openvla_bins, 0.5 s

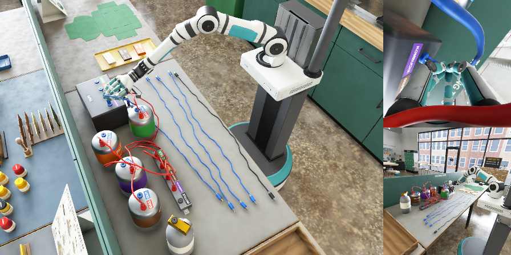R -424 -156 1511, -73 66 -18, -48 -68 -55, 13, tips 0 -10 147, 7 0 144, 12 11 149, -7 16 149, -15 2 147. Base. Camera 1285, 0 -63 -78

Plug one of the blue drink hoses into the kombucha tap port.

131 140 139 152 141 114 0 128 128 128 129 128 128 128 128 128 128 128 128 128 128 128 128 128 128
